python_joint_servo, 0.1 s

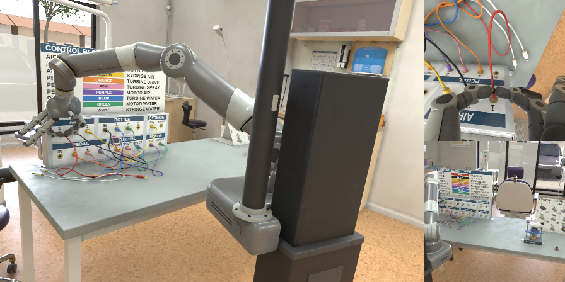R joints -40 52 16 52 -52 73 -68, 658 540 981, 39 5 -92, -27 96 -7, 5, tips 0 -17 158, 30 123 159, 0 12 160, -30 126 156. Torso joints 692. Base. Camera -573 540 1283, 87 -44 -24, -43 -90 10
arm.servo_j([-0.693, 0.912, 0.286, 0.904, -0.911, 1.279, -1.183])
arm.gripper.move(0.005)
arm.move_thumb(0.000, -0.017, 0.158)
arm.move_index(0.030, 0.123, 0.159)
arm.move_middle(0.000, 0.012, 0.160)
arm.move_ring(-0.030, 0.126, 0.156)
torso.move(0.692)
base.move(0.000, 0.000, 0.000)

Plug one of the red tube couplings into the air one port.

arm.servo_j([-0.697, 0.937, 0.283, 0.860, -0.914, 1.292, -1.202])
arm.gripper.move(0.000)
arm.move_thumb(0.000, -0.002, 0.149)
arm.move_index(0.030, 0.125, 0.156)
arm.move_middle(0.000, -0.013, 0.143)
